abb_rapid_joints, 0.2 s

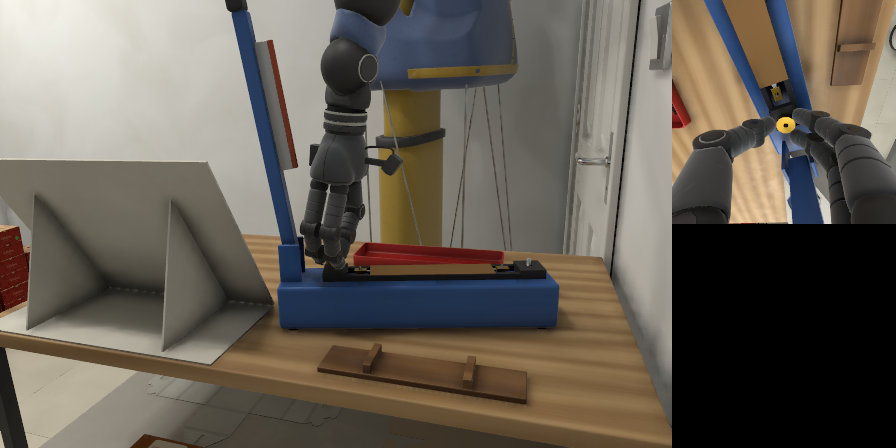R joints 24 104 -73 84 -49 14 159, 256 -1003 111, -12 -2 -99, 17 -99 0, 19, tips 0 -23 176, 15 20 178, -15 19 177. Torso joints 908. Base. Camera 693 -1597 356, -57 78 -27, 81 58 -4
MoveAbsJ [24.0,103.7,-73.0,83.8,-49.5,14.1,158.7], vmax, fine, tool0;
g_MoveTo 19.4;
Set_thumb [0.0,-22.5,175.9];
Set_index [15.2,20.0,177.6];
Set_middle [-15.2,18.6,176.9];
Set_torso [908.4];
Set_base [0.0,0.0,0.0];

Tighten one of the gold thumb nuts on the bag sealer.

MoveAbsJ [24.0,103.7,-73.0,83.8,-49.5,14.0,158.6], vmax, fine, tool0;
g_MoveTo 21.9;
Set_thumb [0.0,-23.1,175.9];
Set_index [15.2,21.1,177.6];
Set_middle [-15.2,20.6,176.9];
